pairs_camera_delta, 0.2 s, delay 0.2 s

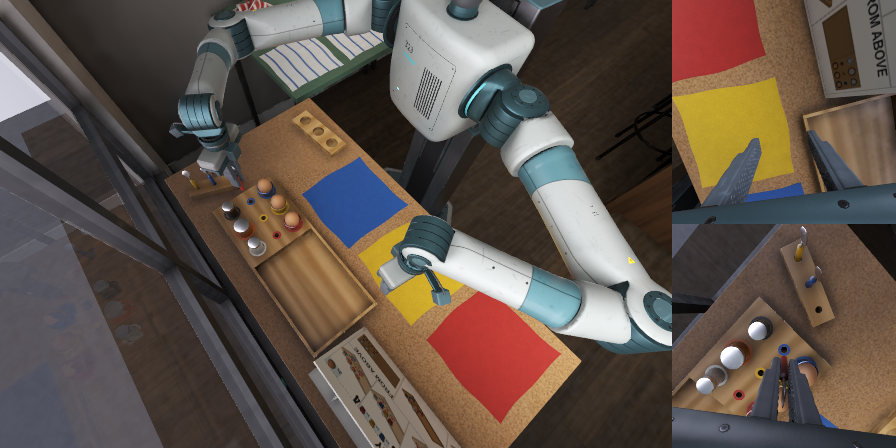R -281 -125 877, 0 42 91, 27 -87 40, 11. L 148 137 737, 0 42 91, -85 48 -22, 66. Base. Camera 892, -1 -42 -91

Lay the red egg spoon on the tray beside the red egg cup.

R: position x=+52 y=+54 z=-26 rotation rx=-0.2 ry=+7.7 rz=+16.7 grip=-2 | L: position x=+0 y=+0 z=+0 | base forward=+0 left=+0 turn_left=+0.0
